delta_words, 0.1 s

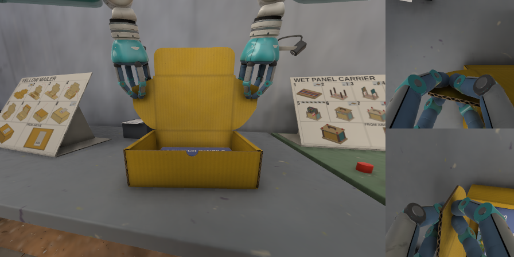R 162 -21 369, 1 95 32, -73 23 -65, 6, tips 0 -8 123, 10 0 123, 0 11 123, -8 0 123. L -155 -22 381, 0 95 32, 73 -22 65, 5, tips 0 8 123, 9 0 123, 0 -11 124, -12 0 123. Base. Head 0 12. Camera 163, 0 21 98, 100 0 0

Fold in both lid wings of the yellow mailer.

R right 0 tipaway 0 close 6t500514491i478500487m500480487r518500487 L right 0 tipaway 0 close 5t500486491i480500487m500521486r520500488 B500500500
